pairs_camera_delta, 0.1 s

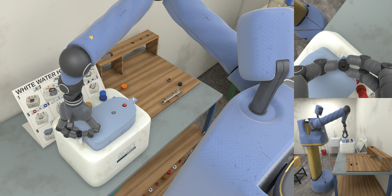R -253 138 1054, -6 71 70, -99 -12 3, 15, tips 0 -21 159, 15 16 160, -15 18 161. Base. Camera 1113, 7 -71 -70

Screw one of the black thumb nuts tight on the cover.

position x=+0 y=+1 z=-1 rotation rx=-0.4 ry=+3.6 rz=+3.5 grip=+3 thumb thumb_x=+0 thumb_y=-2 thumb_z=+0 index index_x=+0 index_y=+2 index_z=+0 middle middle_x=+0 middle_y=+2 middle_z=+0 | base forward=+0 left=+0 turn_left=+0.0
